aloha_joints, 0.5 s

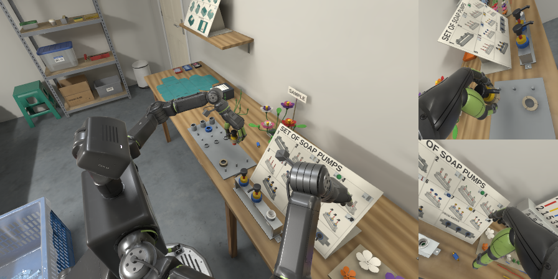R joints 100 55 -63 92 -105 95 -147, 530 -310 269, 0 0 -100, 100 0 0, 96, tips 15 -12 123, 21 106 124, 4 106 125, -13 107 122, -28 104 102. L joints 91 46 -74 81 104 -73 -26, 555 192 145, 0 -1 -100, -49 87 0, 34, tips 15 -22 124, 24 -71 125, 6 -70 125, -10 -43 56, -22 -42 51. Torso joints 271. Base. Camera 134 -522 849, 29 71 -65, 89 -45 -9
[1.589, 0.808, -1.298, 1.416, 1.824, -1.268, -0.454, 0.35, 0.015, -0.022, 0.124, 0.024, -0.071, 0.125, 0.006, -0.070, 0.125, -0.010, -0.043, 0.056, -0.022, -0.042, 0.051, 1.752, 0.953, -1.093, 1.604, -1.830, 1.666, -2.566, 1.00, 0.015, -0.012, 0.123, 0.021, 0.106, 0.124, 0.004, 0.106, 0.125, -0.013, 0.107, 0.122, -0.028, 0.104, 0.102, 0.271, 0.000, 0.000, 0.000]

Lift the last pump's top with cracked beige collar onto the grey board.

[1.484, 0.850, -1.334, 1.430, 1.808, -1.164, -0.532, 0.20, 0.018, -0.045, 0.118, 0.022, -0.058, 0.122, 0.006, -0.060, 0.121, -0.010, -0.043, 0.056, -0.021, -0.041, 0.051, 1.753, 0.953, -1.093, 1.604, -1.830, 1.666, -2.566, 1.00, 0.015, -0.012, 0.123, 0.021, 0.106, 0.124, 0.004, 0.106, 0.125, -0.013, 0.107, 0.122, -0.028, 0.104, 0.102, 0.271, 0.000, 0.000, 0.000]
